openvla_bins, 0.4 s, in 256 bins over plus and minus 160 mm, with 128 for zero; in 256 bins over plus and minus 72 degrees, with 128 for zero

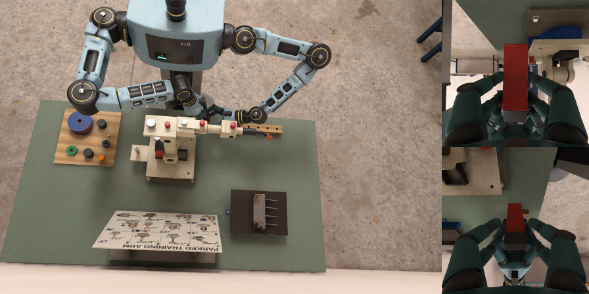R -83 -129 1240, 24 33 91, 3 -94 33, 42, tips 19 -30 132, 19 28 132, -19 32 131, -19 -31 131. L -61 -113 1282, -94 5 33, -7 94 -34, 30, tips 18 23 130, 19 -23 130, -19 -23 130, -19 23 130. Base. Camera 1325, 11 -33 -94

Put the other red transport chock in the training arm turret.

118 117 98 128 128 128 119 128 132 128 128 123 128 128 124 128 128 132 128 129 134 118 128 128 128 34 128 128 128 128 128 128 128 128 128 128 128 128 128 128 128
